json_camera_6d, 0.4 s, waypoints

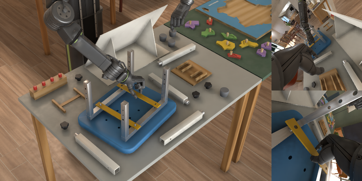R 11 15 1690, 28 85 44, 63 -51 58, 11, tips 13 22 104, 13 53 106, 6 37 53, -8 34 48, -18 34 43. L 186 -294 1796, -1 76 66, 62 -51 60, 23, tips 13 -15 105, 13 -64 105, 5 -36 62, -8 -34 55, -18 -33 50. Base. Camera 1203, 1 -75 -66
{"right": {"position": [0.011, 0.015, 1.690], "rotation": [-0.724, -0.117, 0.680, 0.631, -0.512, 0.583], "gripper": 0.011, "thumb": [0.013, 0.022, 0.104], "index": [0.013, 0.053, 0.106], "middle": [0.006, 0.037, 0.053], "ring": [-0.008, 0.034, 0.048], "little": [-0.018, 0.034, 0.043]}, "left": {"position": [0.186, -0.294, 1.796], "rotation": [-0.786, -0.409, 0.464, 0.619, -0.512, 0.596], "gripper": 0.023, "thumb": [0.013, -0.015, 0.105], "index": [0.013, -0.064, 0.105], "middle": [0.005, -0.036, 0.062], "ring": [-0.008, -0.034, 0.055], "little": [-0.018, -0.033, 0.050]}, "base": [0.000, 0.000, 0.000]}

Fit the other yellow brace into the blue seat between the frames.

{"right": {"position": [0.011, 0.015, 1.691], "rotation": [-0.738, -0.116, 0.665, 0.612, -0.531, 0.586], "gripper": 0.000, "thumb": [0.014, 0.033, 0.102], "index": [0.015, 0.042, 0.102], "middle": [0.006, 0.037, 0.053], "ring": [-0.008, 0.034, 0.048], "little": [-0.018, 0.034, 0.043]}, "left": {"position": [0.186, -0.293, 1.796], "rotation": [-0.786, -0.409, 0.464, 0.619, -0.513, 0.595], "gripper": 0.023, "thumb": [0.013, -0.015, 0.104], "index": [0.012, -0.064, 0.105], "middle": [0.005, -0.037, 0.061], "ring": [-0.008, -0.034, 0.055], "little": [-0.018, -0.033, 0.049]}, "base": [0.000, 0.000, 0.000]}
